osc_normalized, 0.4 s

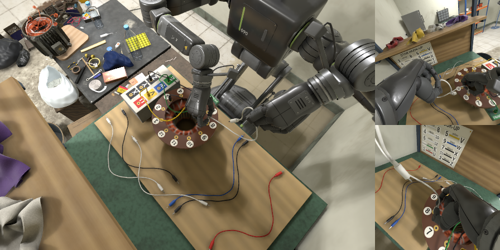R 463 134 199, -13 35 -93, 97 26 -4, 1, tips 18 34 107, 19 55 109, 7 45 62, -10 42 56, -22 41 51. L 444 250 398, 16 -38 -91, -98 0 -18, 0, tips 18 -40 107, 20 -51 108, 6 -45 63, -10 -43 56, -22 -42 51. Base. Camera 687 294 832, -23 -29 -93, -74 67 -2

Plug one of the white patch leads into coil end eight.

[0.005, 0.002, -0.040, 0.006, -0.086, 0.000, 1.00, 0.000, 0.000, 0.000, 0.000, 0.000, 0.000, 0.000, 0.000, 0.000, 0.000, 0.000, 0.000, 0.000, 0.000, 0.000, 0.000, 0.000, 0.000, 0.000, 0.000, 0.000, 0.99, 0.000, 0.000, 0.000, 0.000, 0.000, 0.000, 0.000, 0.000, 0.000, 0.000, 0.000, 0.000, 0.000, 0.000, 0.000, 0.000, 0.000, 0.000]
